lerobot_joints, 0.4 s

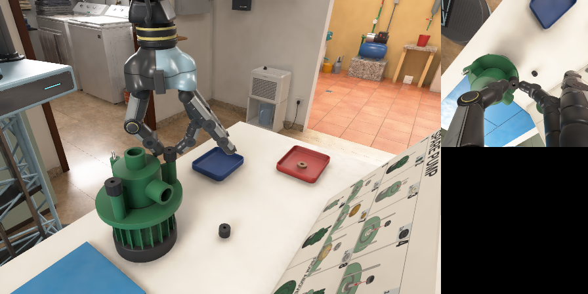R joints 34 29 39 112 -23 46 -12, 660 -27 210, 3 2 -100, 88 48 4, 18, tips 0 -23 175, 30 106 172, 0 18 178, -30 109 170. Torso joints 565. Base. Camera 896 -412 467, -29 81 -51, 94 35 3
{"j1.pos": 34.5, "j2.pos": 28.6, "j3.pos": 39.2, "j4.pos": 112.0, "j5.pos": -23.2, "j6.pos": 45.7, "j7.pos": -11.5, "grip.pos": 12, "thumb_x.pos": 0.0, "thumb_y.pos": -22.8, "thumb_z.pos": 175.4, "index_x.pos": 30.3, "index_y.pos": 105.6, "index_z.pos": 171.8, "middle_x.pos": 0.0, "middle_y.pos": 18.2, "middle_z.pos": 177.5, "ring_x.pos": -30.3, "ring_y.pos": 108.7, "ring_z.pos": 169.9, "t1.pos": 565.2, "forward.pos": 0.0, "left.pos": 0.0, "turn_left.pos": 0.0}

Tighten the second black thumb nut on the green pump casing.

{"j1.pos": 25.2, "j2.pos": 25.6, "j3.pos": 27.9, "j4.pos": 112.4, "j5.pos": -17.6, "j6.pos": 44.0, "j7.pos": 26.3, "grip.pos": 2, "thumb_x.pos": 0.0, "thumb_y.pos": -13.3, "thumb_z.pos": 172.3, "index_x.pos": 30.3, "index_y.pos": 108.7, "index_z.pos": 169.3, "middle_x.pos": 0.0, "middle_y.pos": 2.4, "middle_z.pos": 170.7, "ring_x.pos": -30.3, "ring_y.pos": 108.9, "ring_z.pos": 169.8, "t1.pos": 564.4, "forward.pos": 0.0, "left.pos": 0.0, "turn_left.pos": 0.0}
